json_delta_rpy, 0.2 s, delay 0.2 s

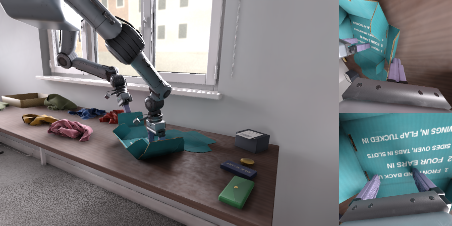R 423 -9 16, 8 3 -100, -38 93 0, 90. L 292 216 105, 30 -35 -89, -29 85 -43, 0. Base. Camera 306 -902 387, 19 96 -23, 98 -18 4

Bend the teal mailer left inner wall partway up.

{"left": {"position": {"x": 6.5, "y": -16.3, "z": 3.4}, "rotation": {"roll": -1.0, "pitch": 2.0, "yaw": -1.2}}}
